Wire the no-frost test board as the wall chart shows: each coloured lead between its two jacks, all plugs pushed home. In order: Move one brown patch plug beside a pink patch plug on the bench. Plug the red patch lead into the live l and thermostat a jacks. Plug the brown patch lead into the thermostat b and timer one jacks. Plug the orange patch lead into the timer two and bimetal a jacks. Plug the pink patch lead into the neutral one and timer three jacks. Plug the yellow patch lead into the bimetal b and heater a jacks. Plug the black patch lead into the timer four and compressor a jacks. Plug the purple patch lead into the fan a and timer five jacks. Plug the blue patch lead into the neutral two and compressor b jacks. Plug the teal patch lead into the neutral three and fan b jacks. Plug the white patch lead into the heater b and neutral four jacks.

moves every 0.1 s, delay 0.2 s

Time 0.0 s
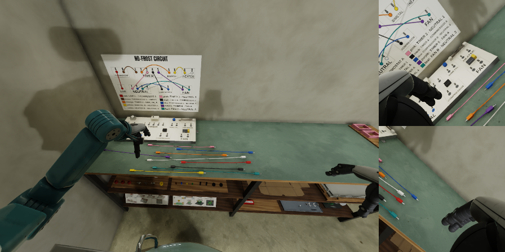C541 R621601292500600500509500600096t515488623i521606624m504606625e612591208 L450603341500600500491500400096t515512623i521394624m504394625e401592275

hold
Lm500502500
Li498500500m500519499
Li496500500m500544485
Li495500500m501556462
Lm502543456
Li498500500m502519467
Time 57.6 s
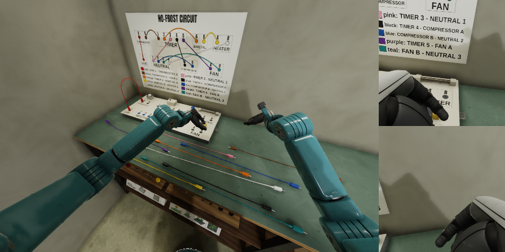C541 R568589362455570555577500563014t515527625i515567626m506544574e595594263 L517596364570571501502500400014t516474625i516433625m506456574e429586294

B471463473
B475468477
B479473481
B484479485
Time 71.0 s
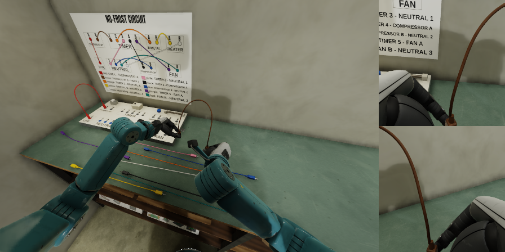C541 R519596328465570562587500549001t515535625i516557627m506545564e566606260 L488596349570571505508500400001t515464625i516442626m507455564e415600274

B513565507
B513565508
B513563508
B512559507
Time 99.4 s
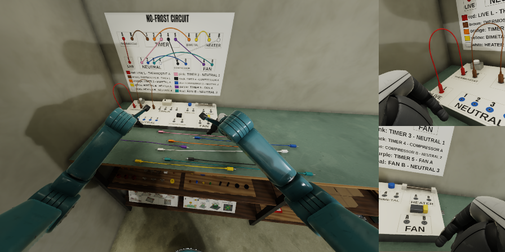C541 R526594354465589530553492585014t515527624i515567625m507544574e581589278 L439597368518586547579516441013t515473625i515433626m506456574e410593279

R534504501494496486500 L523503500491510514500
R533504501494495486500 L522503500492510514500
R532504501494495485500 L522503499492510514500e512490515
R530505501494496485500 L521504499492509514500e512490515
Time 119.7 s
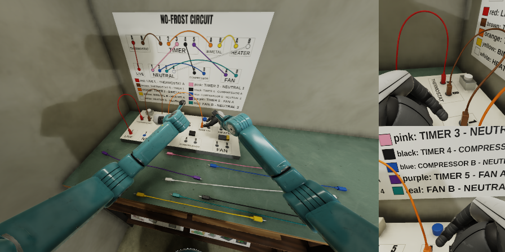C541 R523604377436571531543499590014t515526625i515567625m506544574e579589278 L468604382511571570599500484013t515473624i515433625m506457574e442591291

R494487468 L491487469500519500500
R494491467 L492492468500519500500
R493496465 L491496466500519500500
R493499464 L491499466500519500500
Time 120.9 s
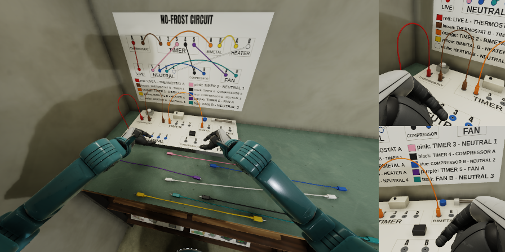C541 R515596334436571531543500590014t515526625i515567625m506544574e587601260 L459596340558571541558500418013t515473624i515433625m506457574e392593259

R550501488494499486500e538481496 L529500503498507515500
R551500489494499486500e537480495 L529500505498506516500
R549499488493499485500e535479493 L528500503499507516500
R549500487493499484500e533477492 L528500503499507517500e529496538
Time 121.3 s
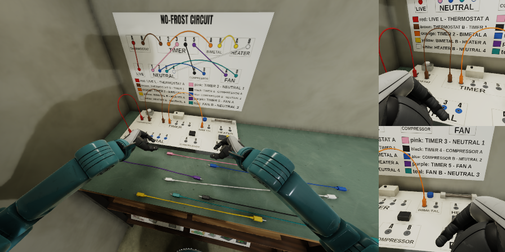C541 R528597325446580526543499590014t515526625i515567625m506544574e596598256 L465597335553579531544506410013t515473624i515433625m506457574e393591264

R549501488493499484500 L529501503498507517500e530492538
R549502488493499484500 L529502503498507518500
R547502488493499484500 L529502503498508517500
R546503488493499484500 L528502503499508517500
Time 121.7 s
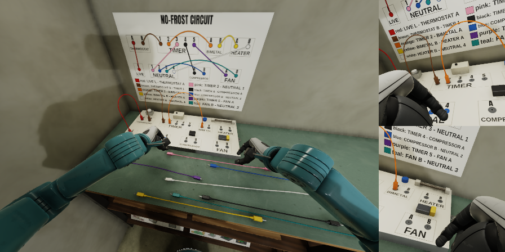C541 R549597319464592518541498591014t515526625i515567625m506544574e610589253 L477597336535590525532513406013t515473624i515433625m506457574e405590279

R544504488493499485500 L526504503499507517500
R543505489493499485500 L526504502499507517500
R542505490493500484500 L526505502499507517500
R540505490493500484500 L525505502498507518500
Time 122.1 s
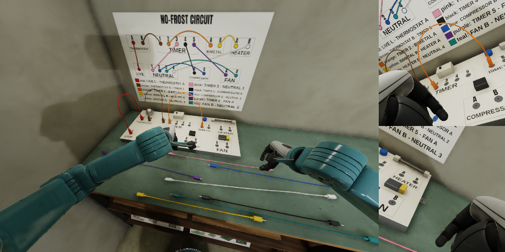C541 R569598314485599508539498592014t515526625i515567625m506544574e621579246 L487599337514597520518517403013t515473624i515433625m506457574e420587290

R538506490493499484500 L523506502498507518500
R536507491493499484500 L522506502499508517500
R534507491493499484500 L522507502499508517500e527486511
R533508491494499484500 L521507502499508517500
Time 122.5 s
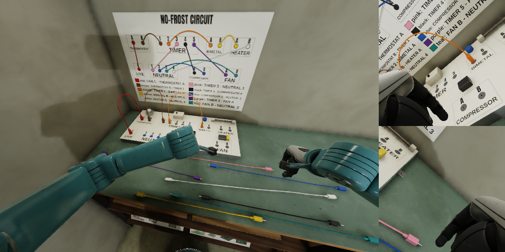C541 R587601309508600499538498592014t515526625i515567625m506544574e627570240 L497601338490598517504518402013t515473624i515433625m506457574e434583297

R531509492494499484500 L520508501499507517500
R528509493493500484500 L519509500498507517500
R526509494493500484500 L517510501498507517500
R523510494494499484500 L516510501498508516500
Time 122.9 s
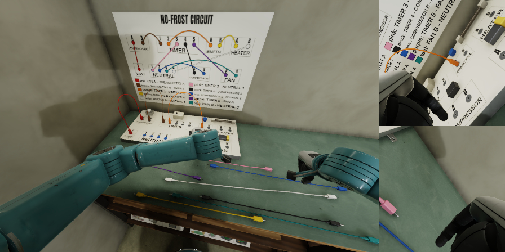C541 R601604305530595490536498593014t515526625i515567625m506544574e630565236 L505604339468593518489515402013t515473624i515433625m506457574e446578301

R520511495494499484500 L514510501499508516500e522487502
R517511495493499485500 L512511500499508517500e522484503
R515512496493499485500 L511512501499507517500e523487500
R513511497494499485500 L510512500499507516500
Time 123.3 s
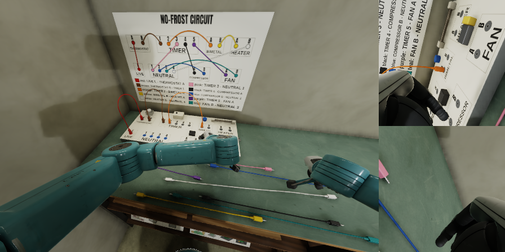C541 R612608303551584482535499594014t515526625i515567625m506544574e630566236 L511608339448583520475508403013t515473624i515433625m506457574e456574301

R508507498496500490500 L506507500499505510500
hold
R500500500
hold
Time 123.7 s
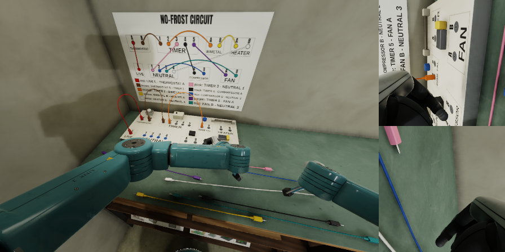C541 R618611301566572476534500594014t515526625i515567625m506544574e628570238 L514611339434571524466501406013t515473624i515433625m506457574e465570301

hold
hold
B500501501
B500507511
B502517529
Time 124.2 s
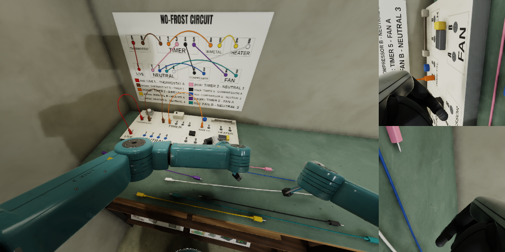C541 R618611301566571475535500594014t515526625i515567625m506544574e628570238 L514611339434571525465500406013t515473624i515433625m506457574e464570301

B503527545
B504531551
B503528545
B502519530
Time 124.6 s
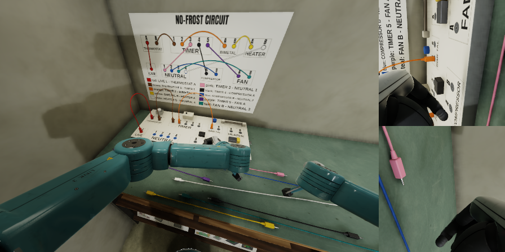C541 R618611301566571475535500594014t515526625i515567625m506544574e628570238 L513611339434571525465500406013t515473624i515433625m506457574e464570301

B501507512
hold
hold
hold
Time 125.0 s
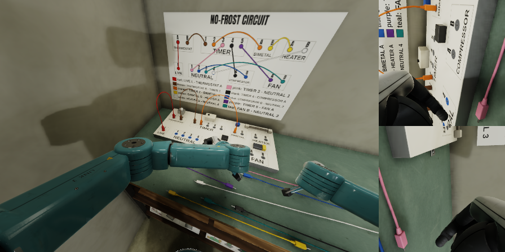C541 R618611301567570475535500594014t515526625i515567625m506544574e629570238 L514611339434571525465500406013t515473624i515433625m506457574e465570301

hold
hold
hold
R500510503t500502500i500499500 L501510502t500499500i500502500
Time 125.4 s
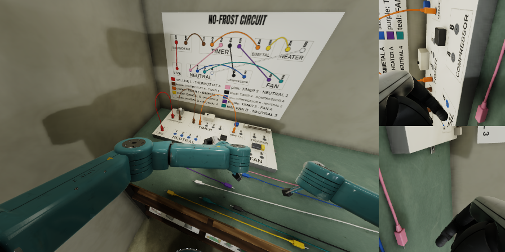C541 R618611301566571475535500594014t515526625i515567625m506544574e629570238 L514611339434571525465500406013t515473624i515433625m506457574e465570301

R500520506t501506499i501495499m500500499 L501520504t500496500m500500499
R500525507t500503500i500498500m500499500 L502524505t500498500i500500501m500499500
R500523506t500504499i500497499 L502522504500499500500t500498500i500501500
R500520504t500508498i500493498m500500498 L501519502t501493498i501507498m500500499
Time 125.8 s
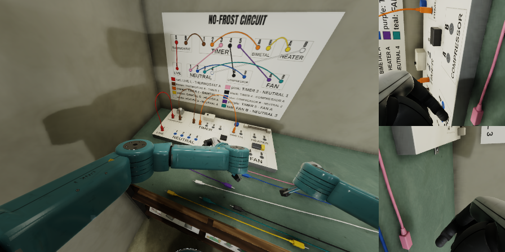C541 R618615302566571475535500594012t515528625i515566625m506544574e627572238 L514615340434571524466500406012t515472624i515434625m506457574e465572300

R500517502t500501500i500499500m500501500 L500517501500500500500t500499500i500503500m500501500
R500511501t500503499i500497499m500500499 L499512499t500495499i500506499m500500499
R500507500t499495501i499504501m500500501 L499507497t500492498i501507498m500500497
R500505500t500496501m500500501 L498506496t499503501i499496501m500500501
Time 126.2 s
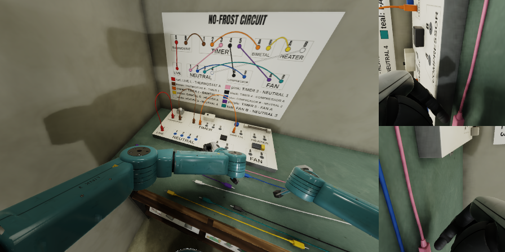C541 R618624304566571475535500594003t516535623i516560624m506544573e625576239 L514623341433571524466500406004t516467623i516439624m506457573e467575297

R500505500 L498506496
Ri500501501 Lt500508502i499494502m500500502
Lt500503501
Rt501503500i500499500 Lt500497500i500502500
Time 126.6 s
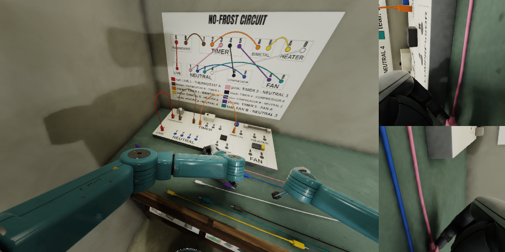C541 R618626304566571475535500594008t515530624i515564625m506544574e625577239 L514626340434571524466500406006t515468624i515437625m506457574e466577296

Rt501505500i501495500 Lt501493500i501506500
hold
Rt501505500 Lt501494500i501507500
Rt500504500i500494500 Lt500495500i501508500
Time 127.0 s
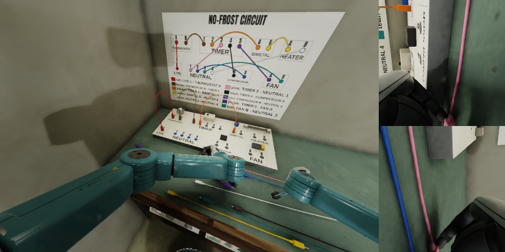C541 R618626304566571476535500594007t514532624i515564625m506544574e625577239 L514626340434571524466500406006t514468625i515436626m506457574e466577296

Rt500504500i501493500 Li501509499
Ri500497500 Lt501495498i502509497
Rt501505498i501493497m500500499 Lt501489496i502513495m500500497
Rt501511496i502488495m500500497 Lt502484494i503517493
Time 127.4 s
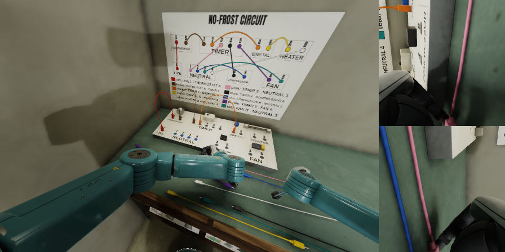C541 R618626304567571476535500594001t515536625i515560627m506544574e625577239 L514626340434571524466500406001t515464625i515440627m506457574e467577296

Rt502514494i503484493 Lm500500497
Ri503485494m500500497 Lt502484495i503518494m500500497
Rm500500497 Lm500500497
Rt501513496m500500497 Lm500500497
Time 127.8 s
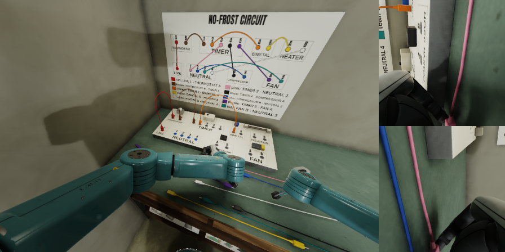C541 R618626304567571476535500594000t515537624i516559626m506544572e625577239 L514626340433571524466500406000t515463624i516441626m506456571e466577296

Ri502485495m500500497
Lm500500497
Rm500500497
R497495500501500504500 L497495500498500496500
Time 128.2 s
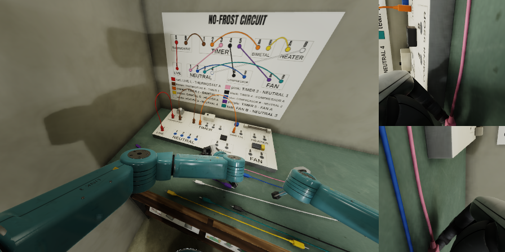C541 R618626304567571476535500594000t515538624i516559625m506544569e625577239 L514626340434571524466500406000t515463625i516442627m507456568e466577296

R493482501504500511500 L493483501495499489500m500500497
R487471504506500517500t501511496i502487495m500500497 L488472504494499483500t502487495i503515494
R480469505507500519500t501507498i501492498 L483469505494498481500t502485495i503516494m500499498e459491515
R481477505505501515500t501509497i501490497 L484477505495498486500t502484494i503517493m500499499
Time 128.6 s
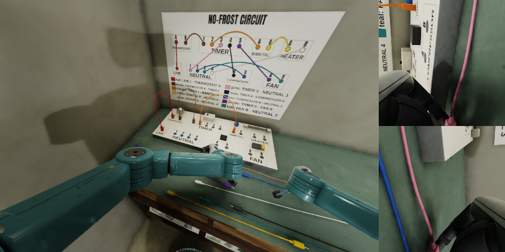C541 R617623304562575477535500594000t515537624i516559626m507544566e626575238 L513623340438576522466500406000t515463625i516442627m507456565e462576298

R490489503t501506498i501493498m500501499 L492488503497499493500m500499499
hold
Lt501488496i502512496
Rm500500501 Lt501492498i501508498
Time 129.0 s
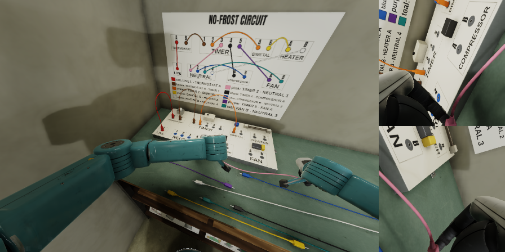C541 R610615306545588483535500594000t515537624i516559626m507544563e628570237 L508615341455588515468500405000t515463625i516442626m507455563e449574303

Lm500500501
Li501509497e503513493
R500500500 Le505525485
Lt501491497e507529480
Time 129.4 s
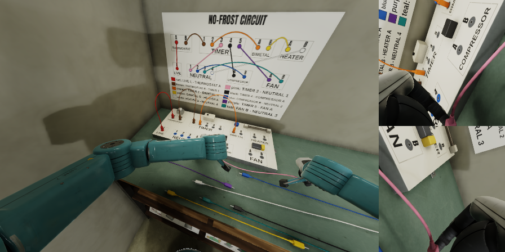C541 R610615306545588483535500594001t515536624i516559626m507545564e628570237 L508615341455588515468500405001t515464625i516441627m507455563e449574303

Le509527479
L500500500e511526478
Le512523479
Lt502488496i502512496
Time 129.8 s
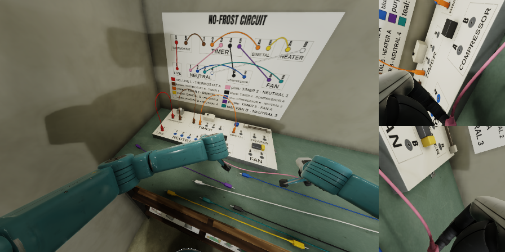C541 R610615306545587483535500594001t515536624i516559626m507545564e628570237 L508615341455588515468500405001t515464625i516442626m507455564e452584295

Lt502490497i502511497m500500499
Lt501492497i501509497
Lm500501500
hold
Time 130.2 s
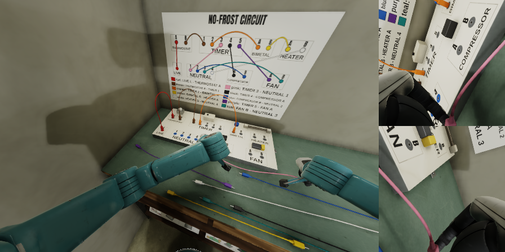C541 R610614306545587483535500594001t515536624i516559626m507545564e628570237 L508614341455588515468500405000t515463625i516442626m507455564e455590290

R498499501501500501500 L498499500t501491498
R487492504503500506500 L489492503498498494500
R474483507505501513500e498500508 L478483506496497487500
R465479509506502516500 L471480508495496483500
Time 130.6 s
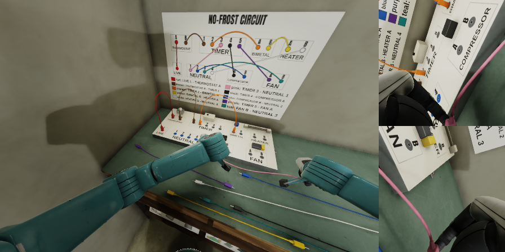C541 R609614306545588483535500594001t515536624i516559626m507545564e628570237 L508614341455588515468500405000t515464624i516442626m507456564e455590290

R462481510506502516500 L469482508495496484500t501489497i501510497
R460485511506502515500 L469485508495495485500t501488496i502511496m500499500e468501501
R460487512506502514500 L470486508496495485500t501486496i502513496e463495504
R459488512506502514500 L470487509497495486500t502485495i503515495m500499499e462493504
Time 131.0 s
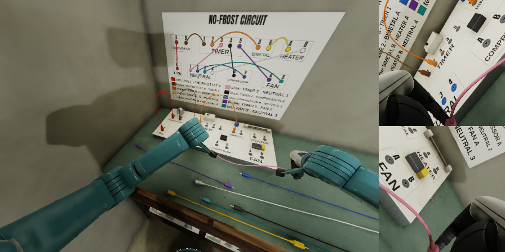C541 R596607310526596490537500593001t515536624i516559626m507545564e626572242 L498607344473596508473500404000t515464625i516442626m507456564e444592290

R458489511505502513500 L471489508497495486500t501490497i501510497e467496499
R458491511505502513500 L472491507497494487500t501492497i501509497
R458492512506502512500 L473492506497494487500m500501501
R459493512506502512500 L474493506498494487500
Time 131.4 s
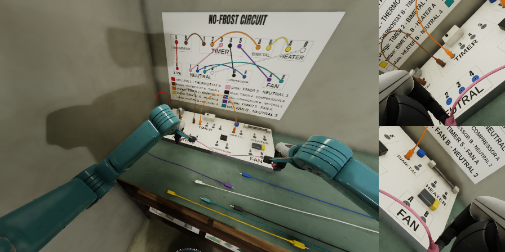C541 R578602315506600497540500592001t515536624i516559626m507545564e619580251 L487602347493600502480500402000t515463625i516441626m507455563e430590291

R458494511506502512500 L475494506498494487500
R458495511506502512500 L477494505498493487500
R458495511506503512500t501508498e473512516 L478495505499492487500
R458496512506503512500t502509497i502491497e473511515 L480497504500492487500
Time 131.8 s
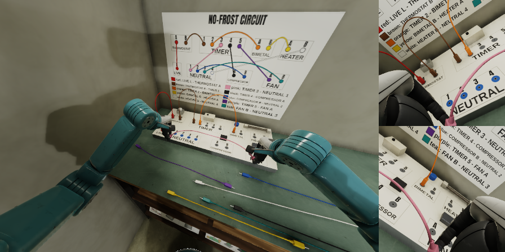C541 R560599320489599505543500590001t515536624i516559626m507545564e608587259 L477599349512599499488500401000t515464624i516442626m507456564e421592287

R457496512506503513500t502511497i502490497m500500499e472512512 L482497503500492486500
R457497512507503513500t502512496i502488496e471512509 L485498502500491486500
R458498511507503513500t502513496i502487495 L487498501500491486500
R459499511508504513500t502514495i502485494 L491499499501490485500
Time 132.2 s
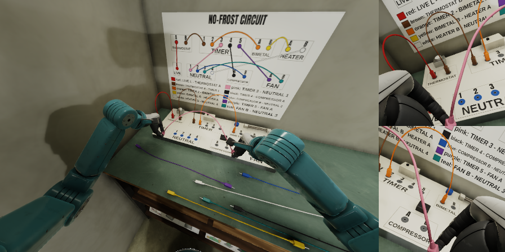C541 R544598325475596513546500589000t515537624i516559626m507545564e596592265 L470597351529596500498500400000t515464624i516442626m507456564e416595281

R459500511508504513500 L494499498502489485500
R461500511508504513500i502486495 L499500497503488485500
R464501510508505513500 L504500495503488485500
R467501509509505513500e480510494 L509501493503488485500
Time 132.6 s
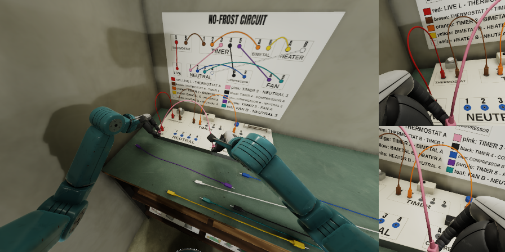C541 R523596331457586526551500586000t516537624i516558625m507545563e584597267 L465596351550586507514500401000t515464624i516442626m507456564e415600273

R471501508509505513500 L512502493504488486500
R482501505506503508500 L509501495503492491500
R493500502t501510497i501490497m500500499
Rt501506498i501493498 L501500500
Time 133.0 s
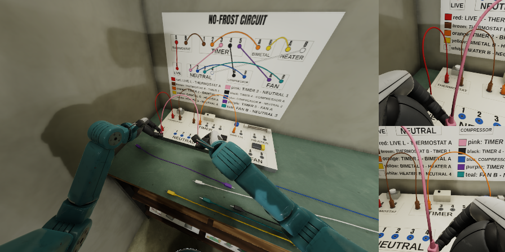C541 R509596335444573539557500582000t516537624i516559625m507545563e575602265 L469596349565573521531500405000t515464624i516442626m507456564e421607263

Ri501493498m500500501
hold
Rt500506498
hold
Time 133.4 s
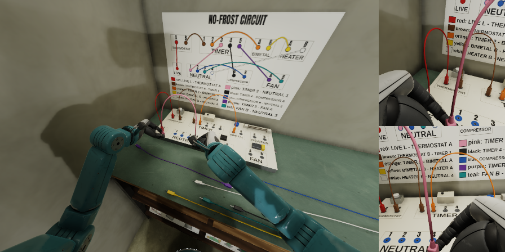C541 R507596336443571541558500582000t516537624i516559626m507545563e573602264 L470596349567571524534500406000t515464624i516442626m507456564e422608262

hold
L501501500
hold
hold
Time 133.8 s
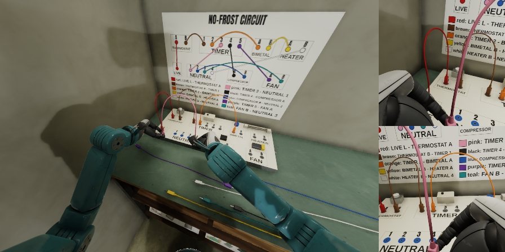C541 R507596336443571541558500582001t515536624i516559626m507545564e573602264 L470596349567571524534500406000t515464624i516442626m507456564e422608262

hold
R507501520501500499500 L503501510500499500500
R514501541502500498500 L506503519501498500500
R518501552t501507498e508485519 L508506524501497500500
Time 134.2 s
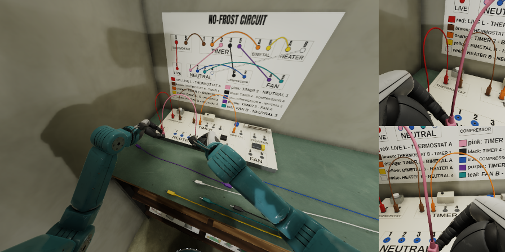C541 R507596336443571541558500582001t515536624i516559626m507545564e573602264 L470596349566571524534500406000t515464624i516442626m507456564e422608262

R519500551501500499500t501509498i501491497e508483520 L508510523500497500500
R519500550t501510497i501489496m500500499e505483519 L508512521500497500500
R519502549t501512497i502488496e502484518 L508514520500497500500
R518507547t501513496i502487496e500485516 L508514520501497500500t502490497i502510497e504497508
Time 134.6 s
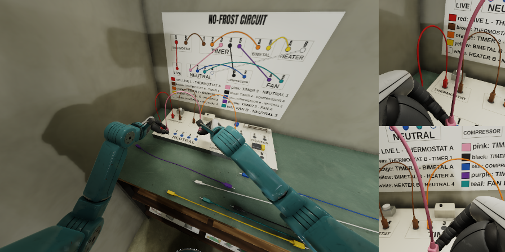C541 R513597354444572542558497582000t515537624i516559626m507545564e576597271 L473599357566571526537500407000t515464624i516442626m507456564e426607266

R516512544t502515495i503486495e498487514 L508514519501497500500t502491498i501509498e498495509
R514517538t502514495 L505513517t502490497i502510497e499495509
R512520533 L505512515500498500500t502488496i502512496m500500499e504497507
R511519528 L505510513t501492497i501509497
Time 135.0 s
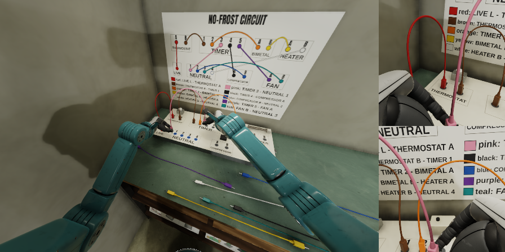C541 R521600376444572542558497582000t515537624i516559626m507545563e576590278 L477605367564571529541501409000t516464625i516441626m507456564e428606270

R509517523 L505508512
R507515520 L504508510m500500501
R506512517 L503506508t501491498e498496506
R504508510 L501504505
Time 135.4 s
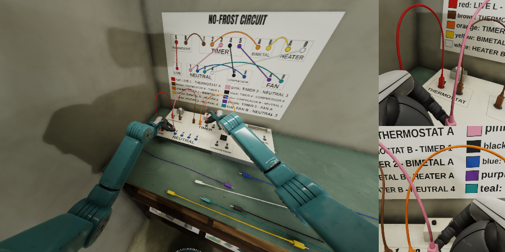C541 R526608387444572542558497582000t515537624i517559626m507545563e573587282 L479609372564571530542501409000t516464624i516442626m507456563e430604273

Rt502511496i501487495
R500500500t502507498i500492497
Rt501506498i499493498
Rm500500501
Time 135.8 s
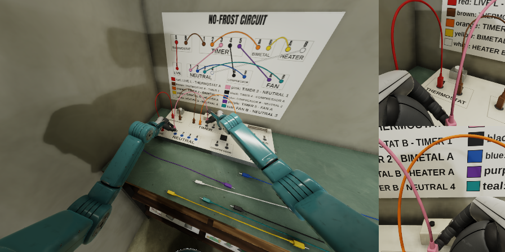C541 R527611390444571542558497582000t516537624i517558626m507545563e571585284 L479611374564571530542501409000t516464625i516441626m507456564e430603275

Ri501493498
hold
hold
hold
